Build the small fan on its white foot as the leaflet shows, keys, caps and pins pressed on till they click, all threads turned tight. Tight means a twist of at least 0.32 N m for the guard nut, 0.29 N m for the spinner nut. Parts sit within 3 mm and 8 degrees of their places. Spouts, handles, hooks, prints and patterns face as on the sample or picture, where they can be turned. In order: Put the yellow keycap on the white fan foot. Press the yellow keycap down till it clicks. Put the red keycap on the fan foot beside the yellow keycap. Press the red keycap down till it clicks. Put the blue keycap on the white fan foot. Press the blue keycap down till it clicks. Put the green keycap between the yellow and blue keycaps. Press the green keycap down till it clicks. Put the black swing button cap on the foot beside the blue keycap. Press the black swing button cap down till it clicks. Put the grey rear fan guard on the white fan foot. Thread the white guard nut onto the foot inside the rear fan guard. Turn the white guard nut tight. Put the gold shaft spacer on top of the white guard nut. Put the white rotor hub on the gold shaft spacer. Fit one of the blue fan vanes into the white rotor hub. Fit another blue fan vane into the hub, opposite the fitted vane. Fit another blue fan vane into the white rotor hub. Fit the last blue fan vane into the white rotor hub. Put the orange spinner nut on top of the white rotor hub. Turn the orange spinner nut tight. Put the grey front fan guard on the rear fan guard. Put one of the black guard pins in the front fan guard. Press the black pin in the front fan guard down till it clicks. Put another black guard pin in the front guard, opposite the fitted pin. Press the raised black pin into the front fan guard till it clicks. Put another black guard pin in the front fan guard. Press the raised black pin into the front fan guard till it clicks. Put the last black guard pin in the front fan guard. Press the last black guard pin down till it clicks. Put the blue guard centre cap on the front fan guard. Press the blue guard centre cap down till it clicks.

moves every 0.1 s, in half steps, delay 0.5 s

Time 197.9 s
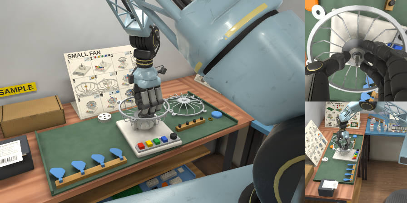C528 R495616451499600500556501417030t500475675i530521677m500528678r470521677e471471365

Rm500496499
R498506499t500501500m500499500
Rt500499500i500501500m500501500r500501500
R500504500
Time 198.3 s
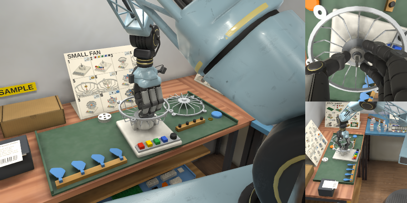C528 R495615451500600501559501419030t500476675i530521677m500528679r470521677e472471365

Rt500498500i500502500m500501500r500502500
R501502498t500497500i500502500m500501500r500502500
R499500498t500494500i500505500m500505500r500505500
Rt500488501i500510501m500508500r500510501
R500500500t500491501m500506500
Rm500502500r500507501
Ri500503500m500498500
Ri500502500m500497500r500502500
hold
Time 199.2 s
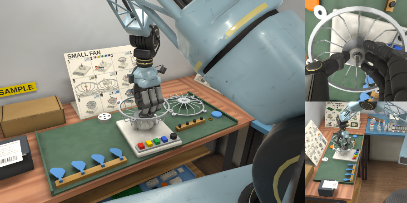C528 R495615451500600501559501419035t500473675i530524677m500531678r470524677e472471365

R501494498
R501484498
R500470500
R500456500
